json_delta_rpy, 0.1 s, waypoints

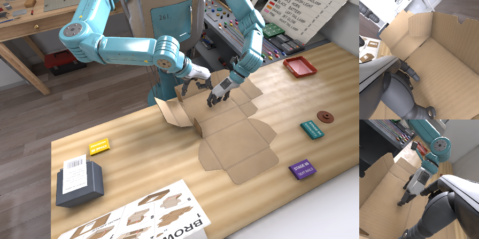R 538 -57 889, 0 0 -100, 17 99 0, 68, tips 15 -9 124, 15 103 125, 6 44 74. L 536 54 755, 0 1 -100, -9 100 1, 41, tips 14 -8 122, 15 -86 122, 6 -44 74. Base. Camera 928 -276 1369, -51 18 -84, 39 92 -4

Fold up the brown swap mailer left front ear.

{"right": {"position": {"x": 0.5, "y": 8.3, "z": -8.6}, "rotation": {"roll": 0.4, "pitch": 0.3, "yaw": -0.3}, "grip": 0.57, "thumb": {"thumb_x": 0.3, "thumb_y": 12.0, "thumb_z": 0.5}, "index": {"index_x": 0.0, "index_y": -8.0, "index_z": 0.5}, "middle": {"middle_x": -0.1, "middle_y": 0.1, "middle_z": 0.1}}, "left": {"position": {"x": -3.0, "y": 6.1, "z": 17.4}, "rotation": {"roll": -0.7, "pitch": 0.3, "yaw": -0.2}, "grip": 0.36, "thumb": {"thumb_x": 1.8, "thumb_y": -5.6, "thumb_z": -11.3}, "index": {"index_x": 0.4, "index_y": 7.4, "index_z": -12.9}, "middle": {"middle_x": 0.0, "middle_y": 0.0, "middle_z": -0.1}}, "base": {"forward": 0.1, "left": 0.7, "turn_left": 0.0}}
